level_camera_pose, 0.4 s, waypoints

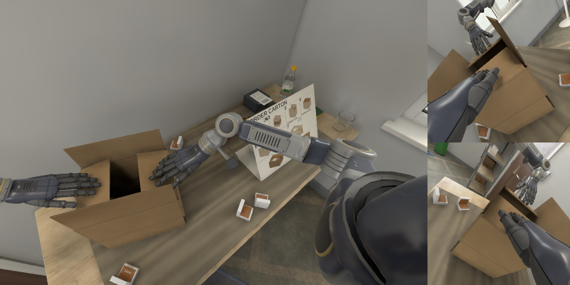R -85 558 313, -14 99 -5, -93 -15 -33, 32, tips 56 104 74, 26 144 96, 2 158 95, -18 145 96, -40 123 85. L -441 558 223, 15 99 6, -93 16 -33, 32, tips 55 -104 74, 27 -144 96, 6 -158 96, -17 -146 96, -40 -123 86. Base. Head -20 50. Camera 780, 0 77 64, 100 0 0
R479640328486599495407485467032t500500500i500500500m500500500r500500500l500500500 L390640306515599506407516467032t500500500i500500500m500500500r500500500l500500500 B500500500 E500500

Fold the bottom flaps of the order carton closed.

R481643326488599496407487466029i502499501m504494508r501499501l500500499 L402644315530595511411532468029i500501501m496507509r499501501 E499500
